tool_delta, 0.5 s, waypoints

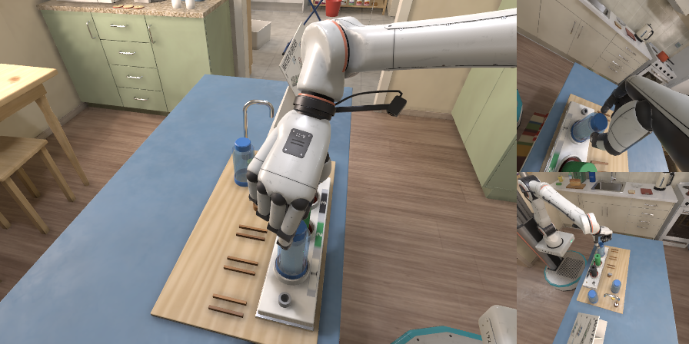R 56 428 341, -3 100 2, -48 0 -88, 31, tips 21 31 176, 21 104 178, 9 62 105, -14 57 94, -31 55 85. Base. Camera 606, -1 66 75, 100 2 0

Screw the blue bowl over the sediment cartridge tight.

R499501501499502464500t500500500i500500500m500500500r500500500l500500500 B500500500
